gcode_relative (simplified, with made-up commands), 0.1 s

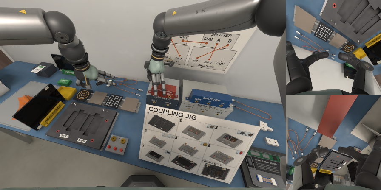R 596 -48 218, -7 13 -99, -94 -34 2, 22, tips 0 -21 129, 23 102 129, 0 19 130, -23 102 129. L 556 250 237, 24 7 -97, -28 96 0, 22, tips 0 21 129, 23 -103 129, 0 -19 131, -23 -103 129. Base. Head 0 49. Camera 133 -1 649, 66 0 -75, 0 -100 0

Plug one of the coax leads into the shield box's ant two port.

T1 G91 G1 X0.0 Y-0.3 Z0.0 A0.0 B0.0 C0.0 S21.3
T2 G91 G1 X0.0 Y-0.3 Z0.1 A0.0 B0.0 C0.0 S22.3
M100 (base) 6.1 25.4 -0.6
